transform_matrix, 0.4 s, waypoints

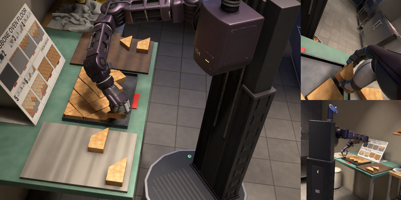R 420 -48 868, 0 0 -100, -54 84 0, 39, tips 13 11 105, 21 62 105, 5 63 105, -9 35 47, -18 35 43. Base. Camera 889 937 1876, -39 -65 -65, -89 45 8
matrix: -0.844 -0.536 0.002 0.420 -0.536 0.844 0.000 -0.048 -0.002 -0.001 -1.000 0.868; gripper: 0.039; thumb: 0.013 0.011 0.105; index: 0.021 0.062 0.105; middle: 0.005 0.063 0.105; ring: -0.009 0.035 0.047; little: -0.018 0.035 0.043
base: 0.000 0.000 0.000

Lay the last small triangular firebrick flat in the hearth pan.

matrix: -0.859 -0.511 0.032 0.416 -0.511 0.859 0.004 -0.047 -0.030 -0.013 -0.999 0.852; gripper: 0.024; thumb: 0.014 0.024 0.103; index: 0.019 0.057 0.104; middle: 0.005 0.057 0.104
